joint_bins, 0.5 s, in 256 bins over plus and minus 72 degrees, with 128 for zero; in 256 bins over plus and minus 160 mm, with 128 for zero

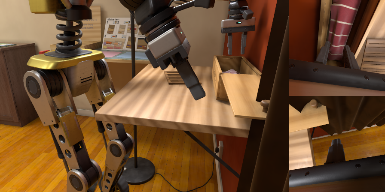R joints 101 47 -125 102 -116 39 -126, 541 -205 141, 50 16 -85, 30 -96 0, 0. L joints 74 51 -79 80 77 -83 -45, 526 327 143, 9 2 -100, -95 -28 -9, 34. Torso joints 445. Base. Camera 645 -569 271, -48 80 -35, 86 51 -1

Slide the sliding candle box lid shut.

121 115 130 106 138 122 119 0 129 138 125 146 129 129 136 79 128 128 128 128
